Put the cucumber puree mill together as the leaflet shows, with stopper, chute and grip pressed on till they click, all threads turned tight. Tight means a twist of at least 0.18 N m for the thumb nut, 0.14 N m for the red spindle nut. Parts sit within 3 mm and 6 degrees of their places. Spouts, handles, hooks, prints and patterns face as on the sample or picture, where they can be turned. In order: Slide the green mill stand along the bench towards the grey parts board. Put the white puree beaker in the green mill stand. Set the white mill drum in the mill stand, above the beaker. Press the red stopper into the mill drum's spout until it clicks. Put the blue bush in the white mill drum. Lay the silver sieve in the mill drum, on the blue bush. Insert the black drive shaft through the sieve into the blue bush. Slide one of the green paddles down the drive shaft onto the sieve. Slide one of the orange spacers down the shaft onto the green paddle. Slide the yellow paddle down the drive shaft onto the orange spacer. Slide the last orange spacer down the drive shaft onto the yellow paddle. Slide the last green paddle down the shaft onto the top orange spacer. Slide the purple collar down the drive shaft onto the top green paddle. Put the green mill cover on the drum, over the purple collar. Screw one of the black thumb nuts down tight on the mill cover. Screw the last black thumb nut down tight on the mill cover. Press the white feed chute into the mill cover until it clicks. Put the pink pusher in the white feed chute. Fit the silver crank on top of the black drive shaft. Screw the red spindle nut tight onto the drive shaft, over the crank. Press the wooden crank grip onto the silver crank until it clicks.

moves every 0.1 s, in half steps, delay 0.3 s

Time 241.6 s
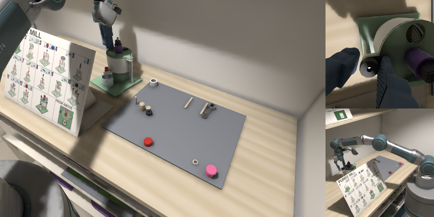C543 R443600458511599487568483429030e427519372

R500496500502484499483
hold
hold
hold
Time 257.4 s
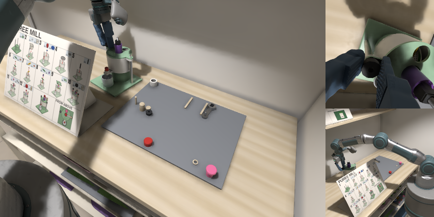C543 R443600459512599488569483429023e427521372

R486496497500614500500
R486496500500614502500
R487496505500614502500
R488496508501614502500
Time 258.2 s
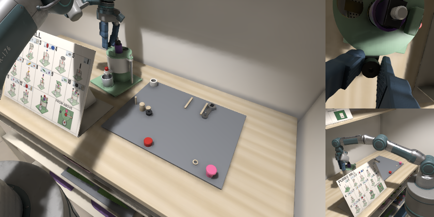C543 R437601458487598489421483441023e432522372

R503496516504614500500
R506496515504614501500
R512496515503614501500
R513496513503614501500
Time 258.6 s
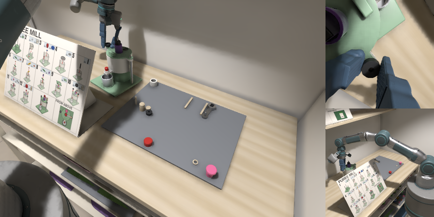C543 R436601461483599502403483520023e433513368

R517496512503614500500
R517496507503606499500
R514496503504568500500
hold
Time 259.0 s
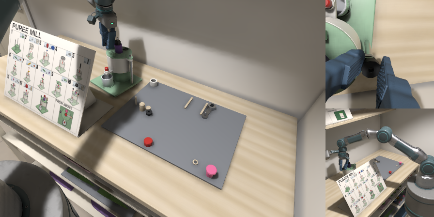C543 R438601464491599514451484586023e431507365

hold
hold
R500496496500500500500
hold
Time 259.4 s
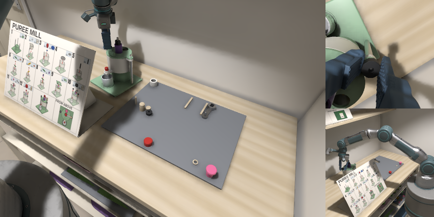C543 R438601464496599516479484596023e430506364

hold
hold
R500496496500500500500
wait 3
R500496496500500500510
R500496496500500500507
hold
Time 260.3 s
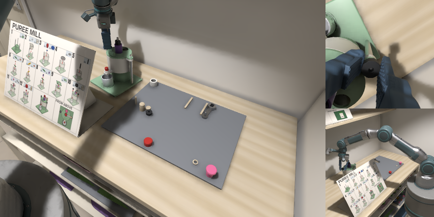C543 R439601464496599515480484597023e430506364

hold
R498500496502488500500
R498498498504450498500
R496498498504414498500
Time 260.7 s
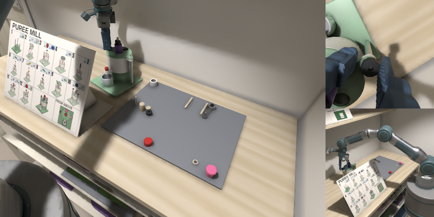C543 R438600464496599515480484597033e430506364

R495496495502394500500
R492496488500388500500
R491498484500386500500
R493498481499384501500
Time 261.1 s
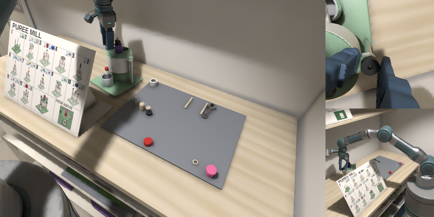C543 R437600464489599513433483572030e431508365

R499496479498384501500
R502496480500386500500
R505498479500386500500
R508498481498386500500
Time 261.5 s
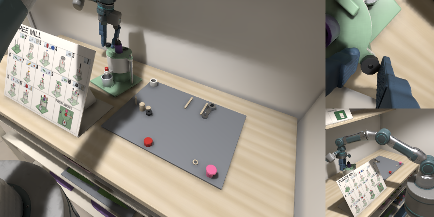C543 R436600461483599500402483497030e433515369

R511498485498386499500
R514498487498386499500
R518498489499386499500
R518498491500386497500
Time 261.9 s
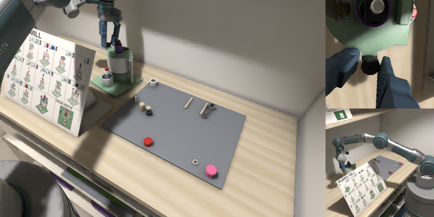C543 R437600458488598487437483425030e432523373

R518498496501386497500
R516498499500386498500
R514498502500386498500
R513496505500388498500
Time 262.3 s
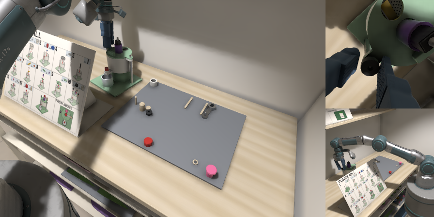C543 R441600457502599483514483403030e429525374

R507496503501414498500
R504498501500444500500
R501498501500460500500
R501498502500462500500
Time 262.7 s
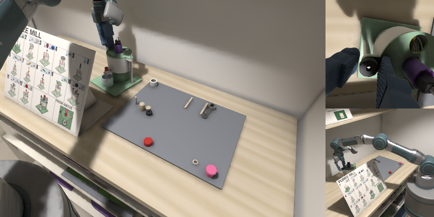C543 R443600459514598489578483440030e427519372

R500498503502462499500
R501498502502464499500
R500498500502478499500
R501498497500492500484
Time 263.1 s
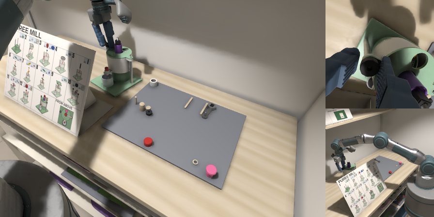C543 R443600460516598493592483466030e426517371

hold
hold
hold
hold
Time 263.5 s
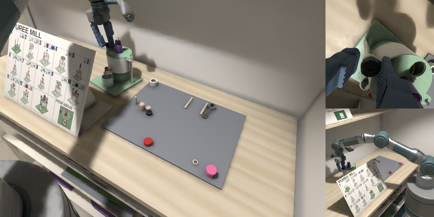C543 R443601460517598495596483476025e426516370

hold
R500496489500548500500
R496496486500594500500
R494496485499614498500
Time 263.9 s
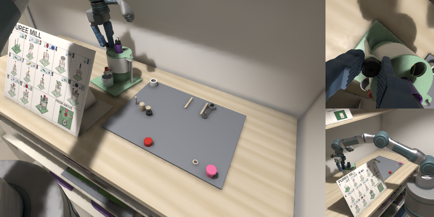C543 R443601461516599495596483476023e426516370

R491496487499616499500
R490496490500616500500
R488496493500616500500
R486496497500616500500
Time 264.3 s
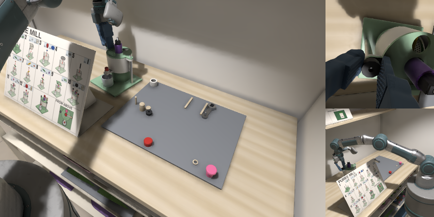C543 R442601458509599485553483417023e428524373

R488496500500610500500
R490496502500584500500
R495496502500556500500
R497496502501542502500
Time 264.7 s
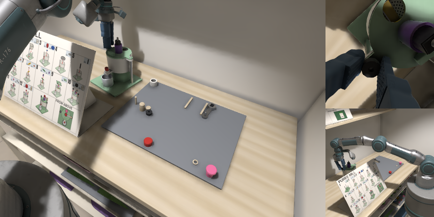C543 R439601458496599483474483405023e431527374

R497496502501540502500
R497498503501540502500
R496498504501546501500
R496498507501570501500
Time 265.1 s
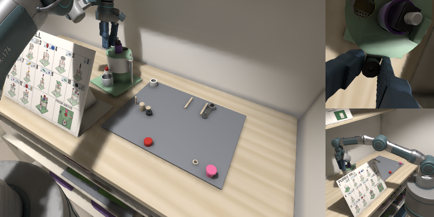C543 R438601458490599486443483420023e432525373

R494498511500598503500
R497498514501614503500
R500498515501616503500
R505498516502616502500
